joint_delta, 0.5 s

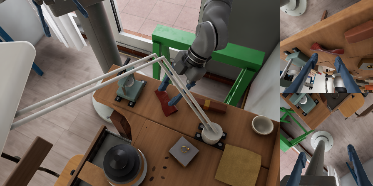R joints 111 33 -74 124 -104 127 -140, 327 -94 241, 0 0 -100, 20 -98 0, 124. L joints 92 42 -98 82 -81 72 108, 625 141 54, 7 -55 -83, 99 12 0, 51. Camera 952 -9 731, -48 8 -87, 36 93 -11

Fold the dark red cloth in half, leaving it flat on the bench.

L497493496497493493512500
